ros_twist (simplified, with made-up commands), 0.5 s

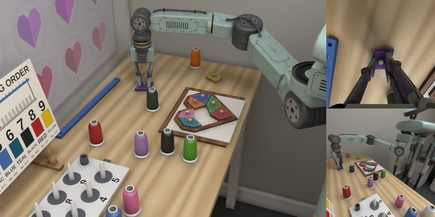R 851 -68 32, 0 0 -100, -86 -51 0, 21. Base. Camera 41 964 829, 47 -67 -58, -83 -56 -2

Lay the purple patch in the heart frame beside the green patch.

twist: {linear: {x: -0.001, y: 0.000, z: -0.001}, angular: {x: 0.00, y: 0.00, z: 0.00}}
gripper: {position: 0.000}
cmd_vel: {linear: {x: 0.000, y: 0.000}, angular: {z: 0.000}}
